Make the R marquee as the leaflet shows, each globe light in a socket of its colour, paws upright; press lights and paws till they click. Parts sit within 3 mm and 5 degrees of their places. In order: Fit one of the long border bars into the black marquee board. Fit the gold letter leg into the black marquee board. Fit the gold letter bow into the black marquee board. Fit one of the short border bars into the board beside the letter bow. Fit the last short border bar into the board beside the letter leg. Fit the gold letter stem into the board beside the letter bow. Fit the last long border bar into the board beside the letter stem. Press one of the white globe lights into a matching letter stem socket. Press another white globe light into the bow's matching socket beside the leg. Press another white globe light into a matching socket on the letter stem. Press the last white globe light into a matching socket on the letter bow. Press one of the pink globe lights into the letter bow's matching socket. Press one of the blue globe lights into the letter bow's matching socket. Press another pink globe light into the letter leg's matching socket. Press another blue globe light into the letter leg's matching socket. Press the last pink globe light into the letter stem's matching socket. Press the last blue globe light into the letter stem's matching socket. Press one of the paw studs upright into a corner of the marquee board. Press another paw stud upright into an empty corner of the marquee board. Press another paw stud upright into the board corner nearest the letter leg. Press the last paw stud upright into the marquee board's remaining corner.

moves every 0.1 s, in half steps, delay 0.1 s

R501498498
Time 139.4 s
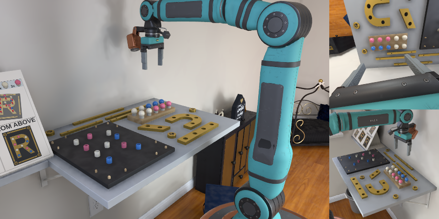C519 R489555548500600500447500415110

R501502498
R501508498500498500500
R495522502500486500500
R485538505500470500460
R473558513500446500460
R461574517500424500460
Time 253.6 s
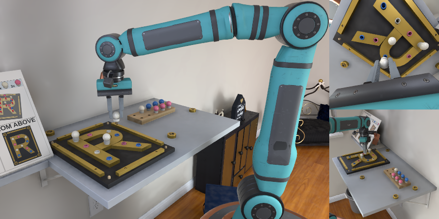C519 R460583463500600501402500478024

R452508373
R466524409
R480540442
R492548473
R499544491
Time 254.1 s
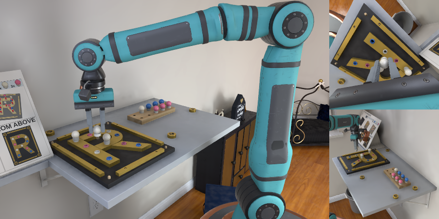C519 R450586440500600500402500478024

R503528499
hold
hold
hold
hold
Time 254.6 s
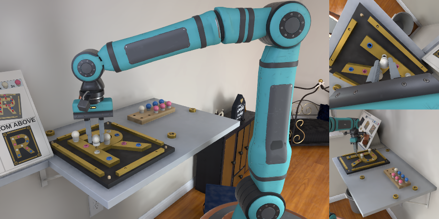C519 R450592439500600500402500478024

hold
hold
R504498501
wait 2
R501504503500498500500
R501512503
R502516501
R502516501
R502516501
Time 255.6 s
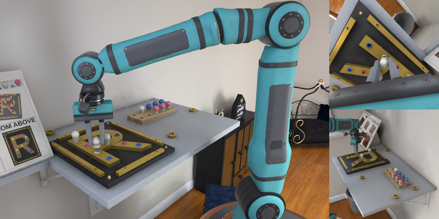C519 R450594439500600500403500478024

R502518501
R502518501
R504522501
R504520501
R504520501
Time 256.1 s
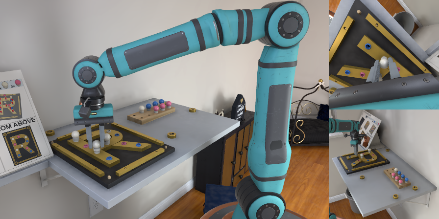C519 R450597439500600500403500478024

hold
R504512501
hold
hold
R504504501
R504496501
hold
R504494501
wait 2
R504496501502500501510
R504498501
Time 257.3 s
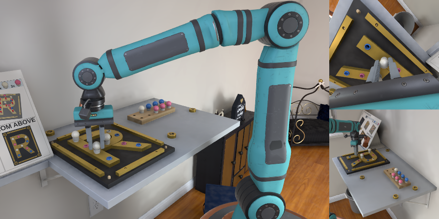C519 R450598439500600500403500478024

hold
hold
hold
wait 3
R502482501
R503468503
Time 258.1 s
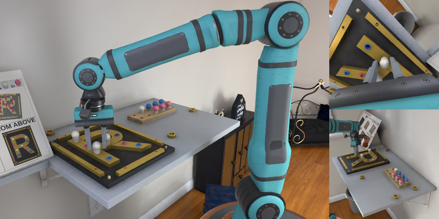C519 R450598439500600500403500478034

R507448514
R513438533
R522446569
R533462606
R540480637
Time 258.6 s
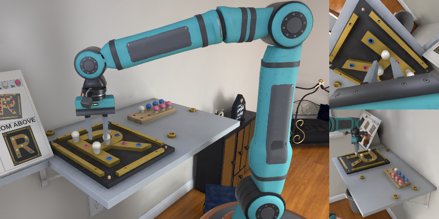C519 R451590443500600500403500478034

R546490654
R548496664
R550498666
R551498667
R551498667
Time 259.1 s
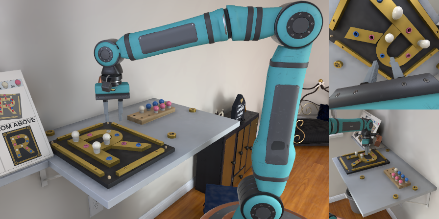C519 R459588473500600499403499478034

R551498667
R550498666
R550498666
R550498666
R547500661
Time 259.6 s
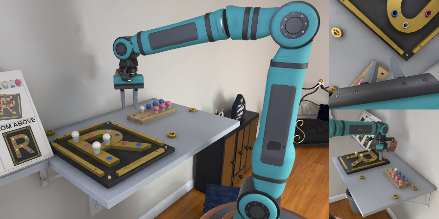C519 R469587506499600499403499478034

R545504650
R535512616
R525520581
R515524543
R507520520
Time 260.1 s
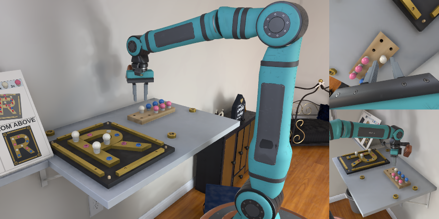C519 R476589533499600499403499478034

R502512505
hold
R501502498
hold
hold
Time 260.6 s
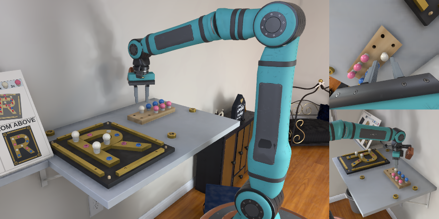C519 R477592535500600500403500478034

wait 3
R501498498
hold
hold
R499510497
R499524497
R499538497
R501542498
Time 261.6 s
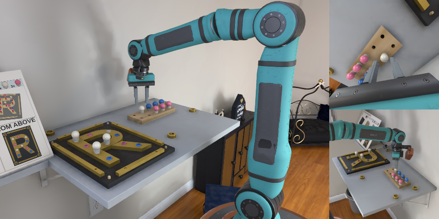C519 R477594535500600500403500478034

R503538499
R503528499
R503516499500500500500
R501506498
hold
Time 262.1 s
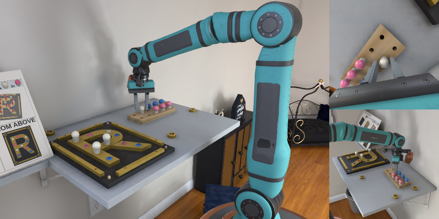C519 R477601535500600500403500478034

R501498498500500500466
hold
hold
hold
hold
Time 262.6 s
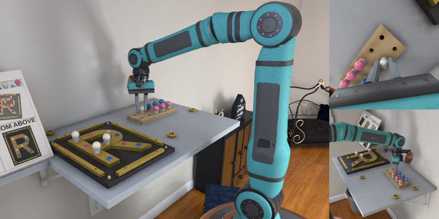C519 R477601535500600500403500478024

hold
R501480498
R500460496
R493436480
R483426457
R464436419
R449456385
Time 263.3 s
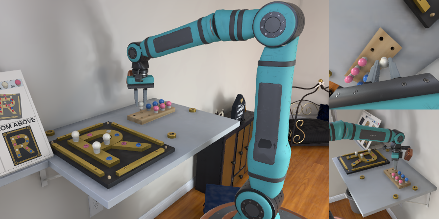C519 R476593533500600500403500478024

R437476361
R434488348
R432494343
R432498343
R433500346
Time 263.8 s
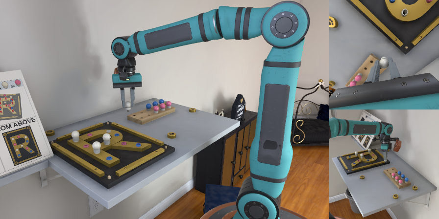C519 R464588507500600501403501478024

R437504356
R450512383
R466518417
R482522454
R493520480
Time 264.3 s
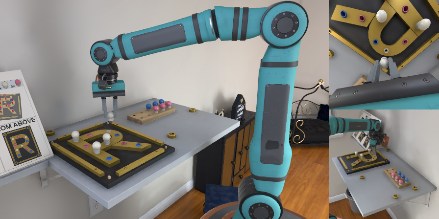C519 R452589481500600501403501478024

hold
R501506498
hold
hold
hold
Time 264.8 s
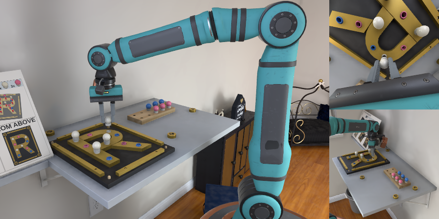C519 R451592478500600500403500478024

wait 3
R504496501
hold
hold
R502498501
hold
hold
R502506501
R502512501500502500500
R503516499
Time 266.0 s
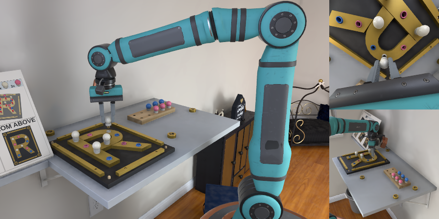C519 R451593478500600500403500478024

R503516499
R503516499
R502518501
R502520501
R502522501
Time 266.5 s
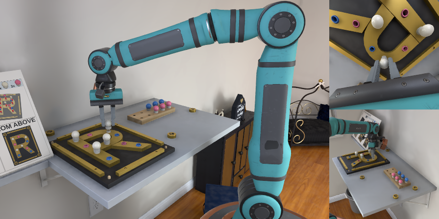C519 R451596478500600500402500478024

R502520501
R502520501
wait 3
R504504501
R504496501
R504494501
hold
hold
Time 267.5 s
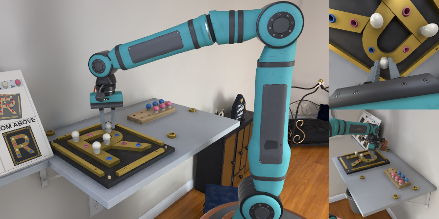C519 R451598478500600500402500478024

hold
R504496501500500500510
hold
R504498501
hold
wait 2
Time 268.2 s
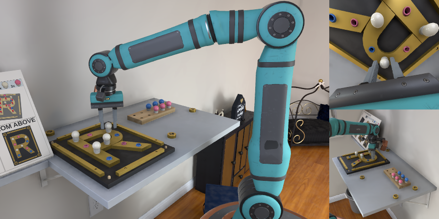C519 R451598478500600500402500478034

hold
R501484498
R502472501
R506454507
R516446519
R535454546
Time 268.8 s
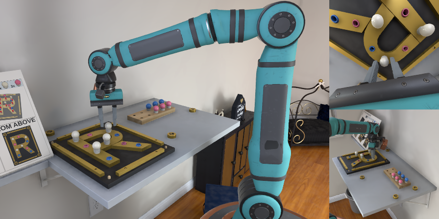C519 R451595479500600500402500478034

R557468577
R580482606
R595492624
R602496633
R604498639
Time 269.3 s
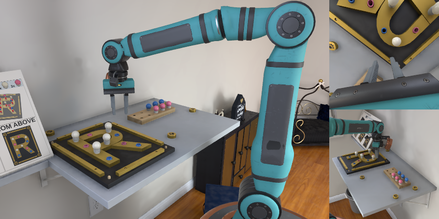C519 R462589494500600499402500478034

R603498641
R603500641
R603500636
R597502628
R579506603
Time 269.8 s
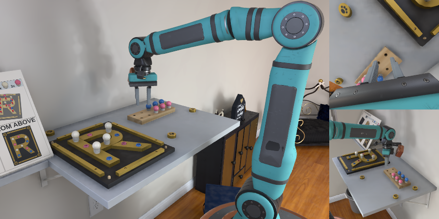C519 R482589521499600499402499479034

R558512575
R534514544
R517512522
R506508507
hold
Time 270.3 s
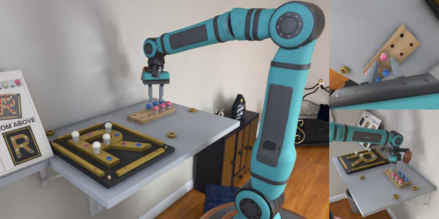C519 R493591536500600499402500479034

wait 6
R501498498
hold
hold
R501512498
R501524498500498500500
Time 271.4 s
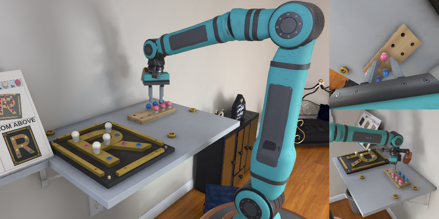C519 R493592536500600500402500478034

R501538498
R501542498
R501536498502500501500
R501528498
R501516498
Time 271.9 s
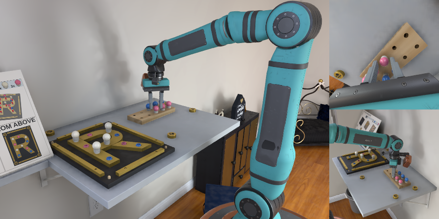C519 R493599536500600500403500478034

hold
hold
R503498499500500500466
hold
hold
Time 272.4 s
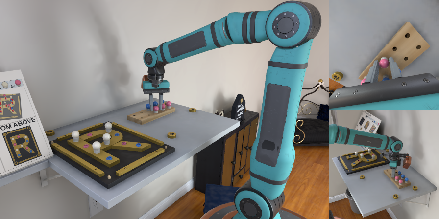C519 R493601536500600500402500478025

R501498498
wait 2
R501480498
R498460495
R486432481
R469412464
R443412432
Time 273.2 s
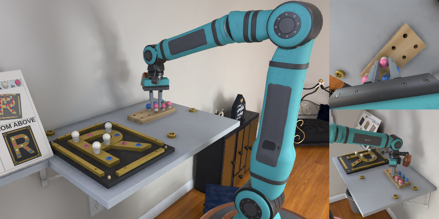C519 R492596535500600500402500478024

R420424405
R402452385
R393476375
R389490369
R390496367
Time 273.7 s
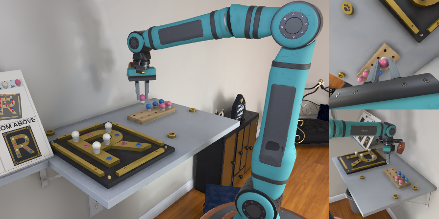C519 R477583518501600501402501478024

R388498366
R387500368
R387500368
R389500369
R395504376
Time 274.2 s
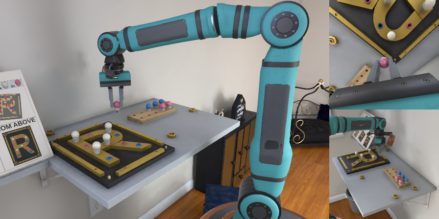C519 R454583492501600501402501478024

R405510387
R428524415
R454540443
R477546471
R492544488
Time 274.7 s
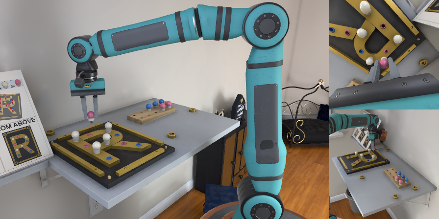C519 R437586472501600501403501478024

R499528497
hold
hold
hold
hold
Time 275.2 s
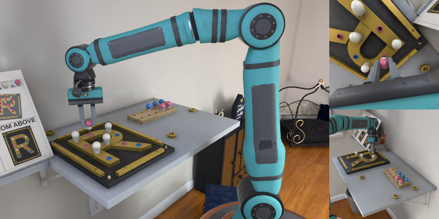C519 R436592470500600500402500478024

hold
hold
R503498503
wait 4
R502504501
R502510501
R502516501
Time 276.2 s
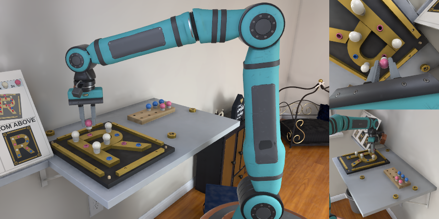C519 R436592471500600500402500478024

R502516501
R504516500
R504518500
R504518500
R504522501
